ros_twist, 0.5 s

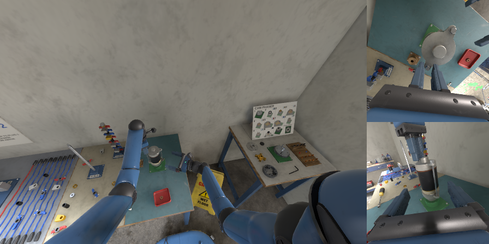R 558 -13 158, 49 87 -9, 87 -50 0, 94. L 615 138 221, 0 0 -100, -94 -35 0, 21. Base. Camera 111 -15 939, 70 -13 -70, -19 -98 0

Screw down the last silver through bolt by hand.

right_twist: {linear: {x: 0.000, y: 0.000, z: 0.000}, angular: {x: 0.00, y: 0.00, z: 0.00}}
right_gripper: {position: 0.094}
left_twist: {linear: {x: -0.001, y: -0.002, z: 0.001}, angular: {x: 0.00, y: 0.00, z: 0.34}}
left_gripper: {position: 0.000}
cmd_vel: {linear: {x: 0.000, y: 0.000}, angular: {z: 0.000}}
